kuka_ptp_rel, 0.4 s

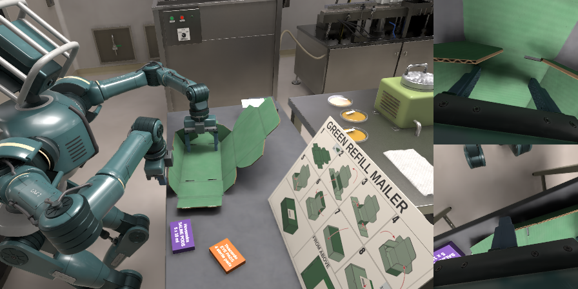R joints 103 48 -91 121 -75 82 -104, 374 -123 57, 1 21 -98, 5 98 21, 0. L joints 95 30 -91 89 98 -86 -35, 496 99 16, 0 -11 -99, 100 -5 0, 90. Torso joints 254. Base. Camera 522 -849 648, 2 84 -55, 100 -6 -5

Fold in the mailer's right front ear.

R: PTP_REL {A1 -2.19, A2 -9.83, A3 0.25, A4 -17.60, A5 -0.62, A6 1.21, A7 -7.76}
L: PTP_REL {A1 0.19, A2 -0.01, A3 0.09, A4 -0.03, A5 0.17, A6 -0.20, A7 -0.01}
L: GRIP(90.2)
SET_torso({t1 -2.1})
